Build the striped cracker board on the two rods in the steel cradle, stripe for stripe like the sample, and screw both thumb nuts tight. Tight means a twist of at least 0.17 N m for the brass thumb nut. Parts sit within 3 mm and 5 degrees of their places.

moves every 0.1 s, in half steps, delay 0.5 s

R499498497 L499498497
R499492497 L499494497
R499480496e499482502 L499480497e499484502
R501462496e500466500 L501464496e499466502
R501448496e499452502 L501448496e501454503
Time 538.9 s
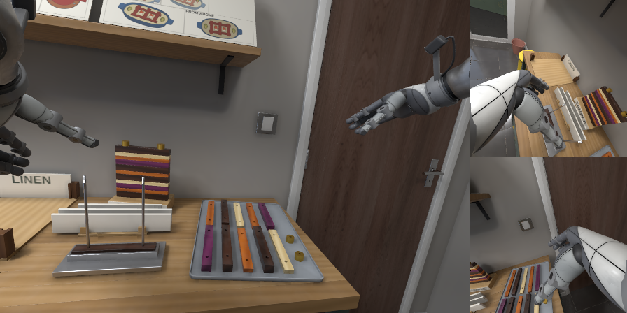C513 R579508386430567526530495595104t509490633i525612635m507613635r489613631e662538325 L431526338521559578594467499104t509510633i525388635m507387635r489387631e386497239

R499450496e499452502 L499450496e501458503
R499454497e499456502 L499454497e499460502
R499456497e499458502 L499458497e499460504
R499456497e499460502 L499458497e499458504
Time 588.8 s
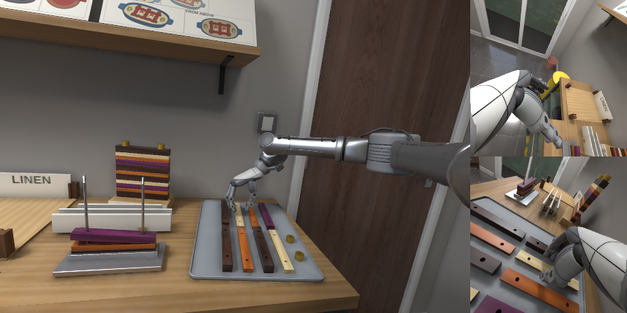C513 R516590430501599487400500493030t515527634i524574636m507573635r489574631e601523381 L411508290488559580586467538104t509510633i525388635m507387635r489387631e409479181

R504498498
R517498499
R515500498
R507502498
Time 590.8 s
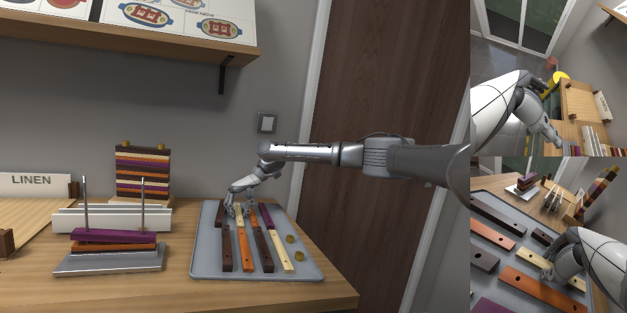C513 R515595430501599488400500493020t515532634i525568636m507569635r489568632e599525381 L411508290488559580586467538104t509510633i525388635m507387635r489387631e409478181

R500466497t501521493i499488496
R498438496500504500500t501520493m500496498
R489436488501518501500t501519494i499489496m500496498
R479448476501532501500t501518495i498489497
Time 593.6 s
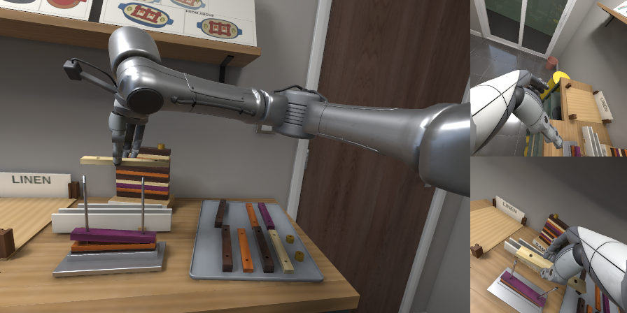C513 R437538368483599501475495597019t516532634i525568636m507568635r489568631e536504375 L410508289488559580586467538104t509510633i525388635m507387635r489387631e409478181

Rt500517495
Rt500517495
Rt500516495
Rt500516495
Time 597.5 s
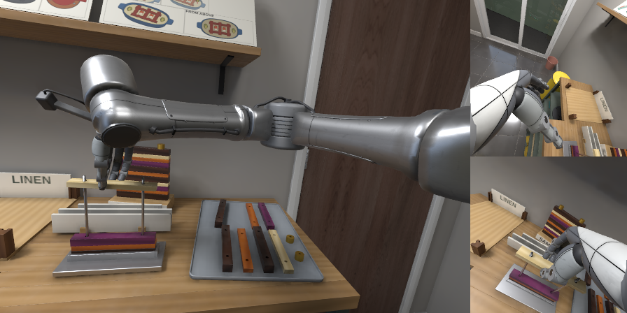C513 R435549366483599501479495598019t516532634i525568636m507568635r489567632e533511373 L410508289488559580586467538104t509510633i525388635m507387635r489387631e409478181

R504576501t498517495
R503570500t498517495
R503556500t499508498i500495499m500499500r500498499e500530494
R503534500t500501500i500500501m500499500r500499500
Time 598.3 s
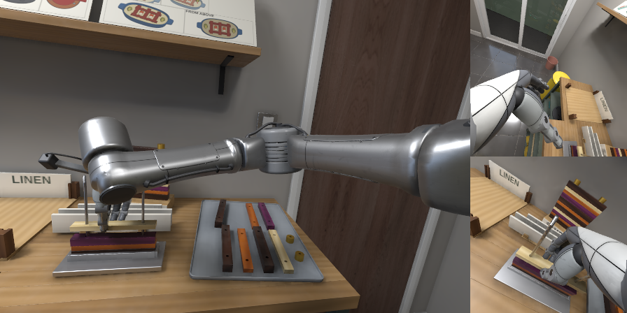C513 R435576367489599498480500598019t516532634i525568636m507568635r489567632e531524371 L410508289488559580586467538104t509510633i525388635m507387635r489387631e409478181

Rt499496500i500505500m500505500r500505500
Rt499496500i500505500m500504501r500506500
Rt500498500
Rr500502500
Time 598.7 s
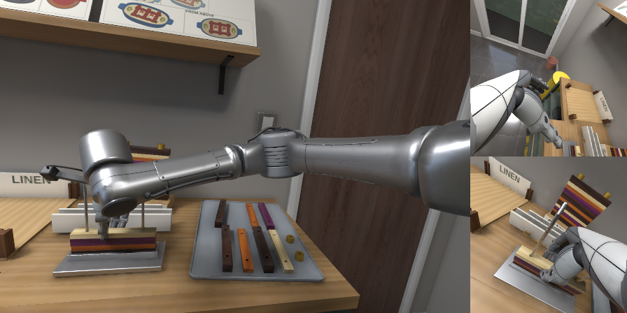C513 R435580367488599498480500598023t515530634i525569636m507570635r489569632e531527371 L410508289488559580586467538104t509510633i525388635m507387635r489387631e409478181

R503484500
R503456500
R503426500
R503404500e496446504
R504392498e495438503
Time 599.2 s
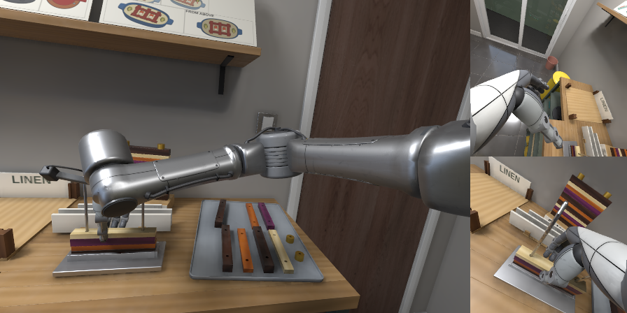C513 R435580367488599498480500598031t515527634i525574636m507574635r488575632e531527371 L410508289488559580586467538104t509510633i525388635m507387635r489387631e409478181

R503386500e494436500
R507390501e496442502
R511392502500498500500e500444500
R533416505500490500500e528458514 Le499504504
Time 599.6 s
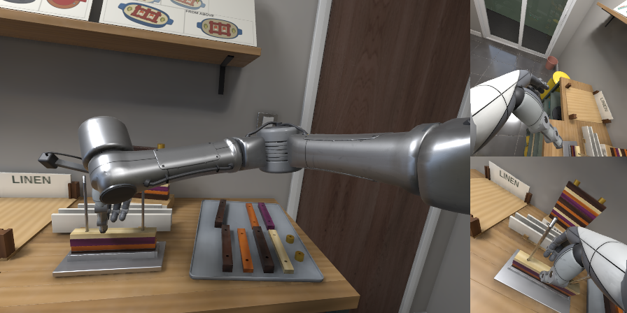C513 R435570367488599498480500598031t515527634i525574636m507574635r488575632e531520372 L410508289488559580586467537104t509510633i525388635m507387635r489387631e409478181

R563452513500476500500e570476533
R587486519499466499500
R599494521497462500500
R602502521497462500500
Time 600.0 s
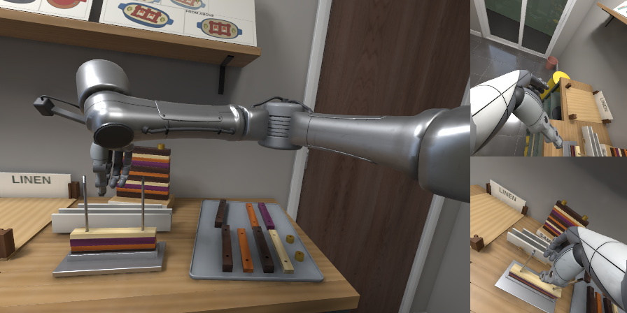C513 R435550367488599498480499598031t515527634i525574636m507574635r488575632e531510372 L410508289488559580586467537104t509510633i525388635m507387635r489387631e409478181

R602504521500462500500
R600508520500462500500
R600512520499462499500e635494508
R597518520499462499500
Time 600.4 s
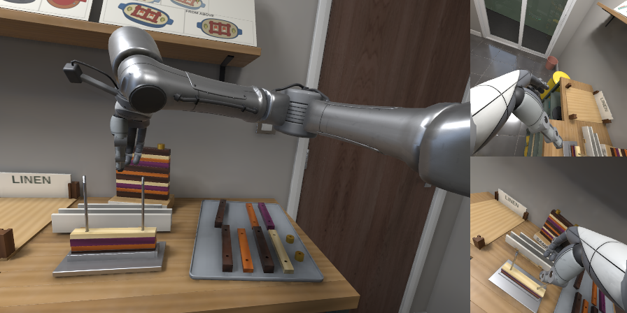C513 R448538369489599496462499593031t515527634i525574636m507574636r488575632e550504380 L410508289488559580586466537104t509510633i525388635m507387635r489387631e409478181

R593522519499460499500
R592530517497460500500
R589534518497462500500
R585542516499462499500
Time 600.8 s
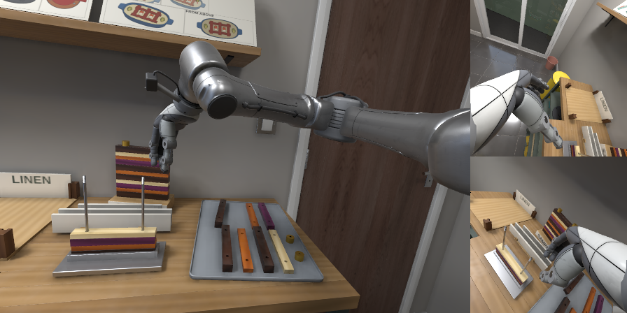C513 R468539373490599493439499579031t515527634i525574636m507574636r488575632e578504384 L410508289488559580586467537104t509510633i525388635m507387635r489387631e409478180

R576550514500462500500
R562560512499462501500
R550568510497462500500
R534574507499462499500
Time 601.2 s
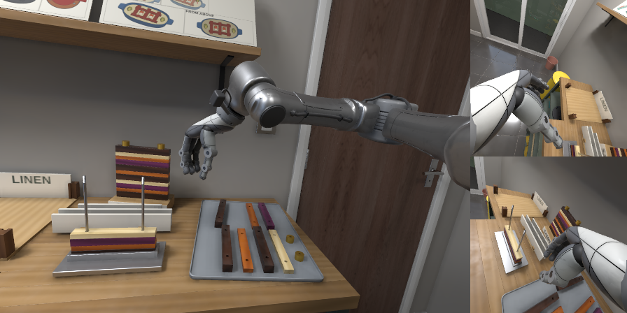C513 R488544377492599491419499559031t515527634i525574636m507574636r488575632e604503381 L410508289488559580587467537104t509510633i525388635m507387635r489387631e409478180

R520582505500464500500
R510590501500464500500
R504596498500464500500e478538513
R503588497500468500500
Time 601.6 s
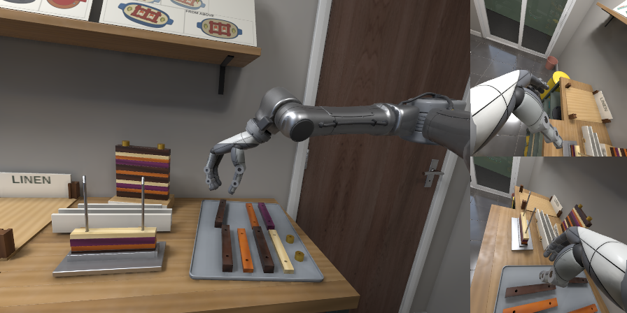C513 R501554380495599489407499538031t515527634i525574636m507574636r488575632e616501376 L411508289488559580587467537104t509510633i525388635m507387635r489387631e409478181

R500566497500478500500
R500540497500488500500
R501520499500494500500
R503508497
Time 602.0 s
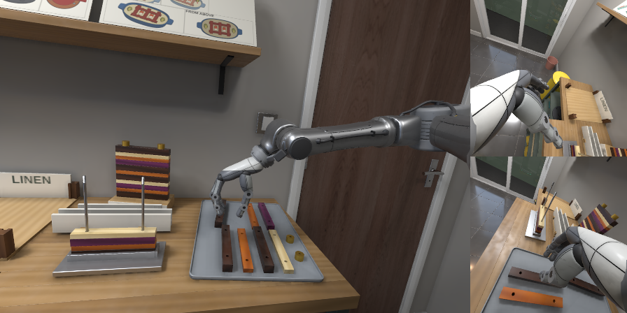C513 R506573381499599488400500509031t515527634i525574636m507574636r488575632e617507376 L410508290488559580586467538104t509510633i525388635m507387635r489387631e409479181

R501504499
hold
hold
R501500499
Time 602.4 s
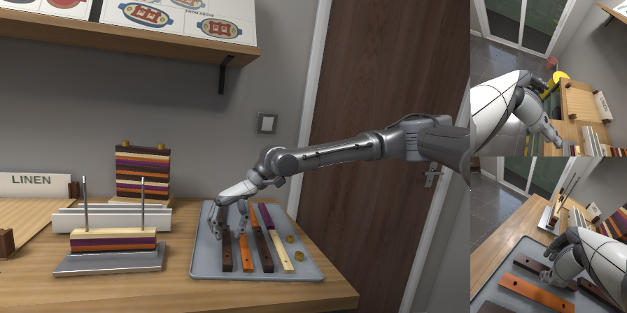C513 R506586381501599487400500494031t515527634i525574636m507574636r488575632e614512378 L410508290488559580586467538104t509510633i525388635m507387635r489387631e409479181

hold
hold
hold
hold
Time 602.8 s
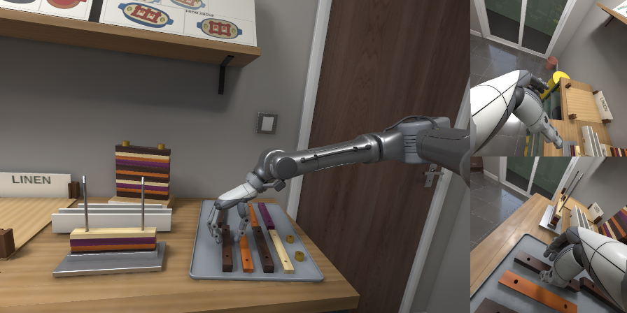C513 R506588381501599487400500494031t515527634i525574636m507574636r488575632e614513378 L410508290488559580586467538104t509510633i525388635m507387635r489387631e409479181

R500498497
R498498496
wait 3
R501510499
R501524499503498500500
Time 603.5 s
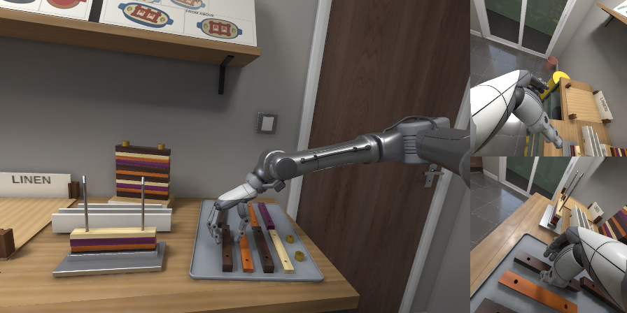C513 R506588381501599487400500494031t515527634i525574636m507574636r488575632e614513378 L410508290488559580586467538104t509510633i525388635m507387635r489387631e409479181

R501530499
R501526496
R501514496
hold
R501498499
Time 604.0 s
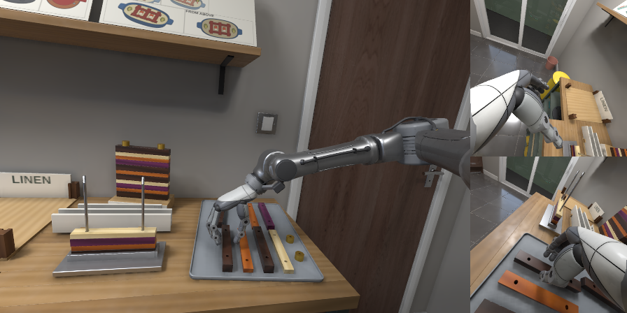C513 R506590381501599488400500493031t515527634i525574636m507574636r488575632e614514378 L411508289488559580586467538104t509510633i525388635m507387635r489387631e409479181

Rt500502500i500498500m500498500r500497500
Rt501505500i500494500m500495500r500494500
Rt501505500m500494500r500494500
Rt501505500i500494500m500494500r500494499
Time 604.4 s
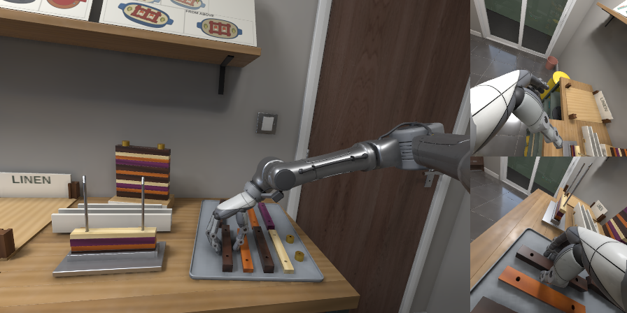C513 R506594380501599488400500493031t515527634i525574636m507574636r488575632e613516378 L411508290488559580586467538104t509510633i525388635m507387635r489387631e409479181

Rt500501500
Rt501511497i499494498m499497499r500495500
Rt502523492i498489496m499495497r500498499
Rt503526491i498488495m499495497r500497499
Rt502523492i499487496m500493497r500496499
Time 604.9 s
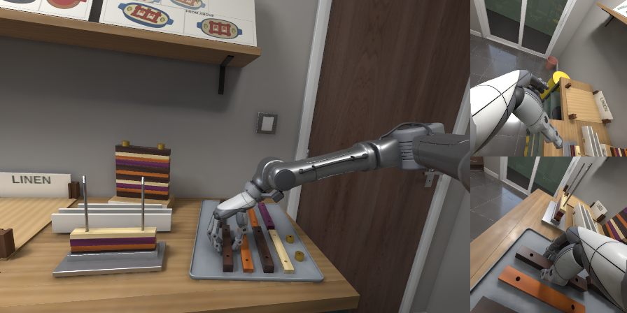C513 R506594381501599488400500493022t515531634i525569636m507569636r489569632e613516378 L410508290488559580586467538104t509510633i525388635m507387635r489387631e409479181

Rt502521493r500497499
Rt502521493
R500494497t501521494m500494498r500496499
R503470494t501520494i499488496r500497499
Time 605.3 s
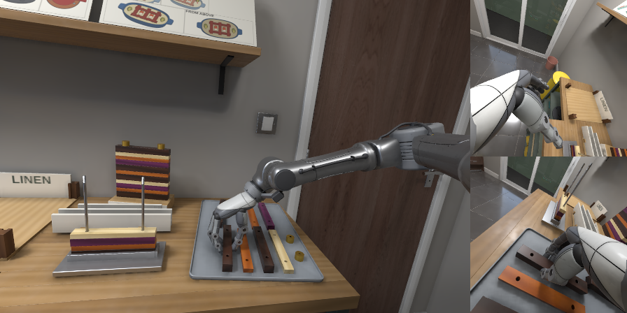C513 R506594381501599488400500493019t516533634i524568635m506568635r488567632e613516378 L410508290488559580586467538104t509510633i525388635m507387635r489387631e409479181

R502446489500504500500t501519494i499489496
R503446476500518500500t501518494i499490497m500495498
R499456462499530501500t501517495i498491497
R483454458500536503500t501516495r500498499
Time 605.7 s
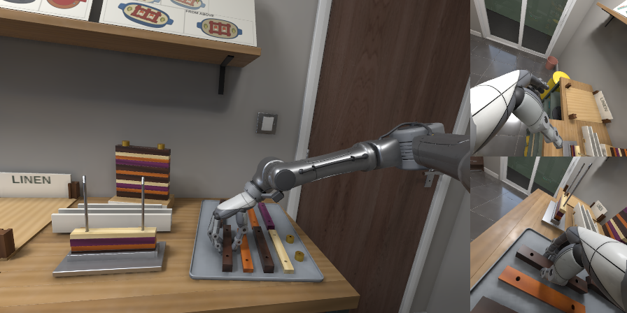C513 R506594381501599488400500493019t516533634i525568636m507568635r488567631e613517378 L410508290488559580586467538104t509510633i525388635m507387635r489387631e409479181

R464444462500538503500t501516495
R447432463499536501500t501516495m499496498
R437424465499534501500t501517495
R433420467500534503500t501517495
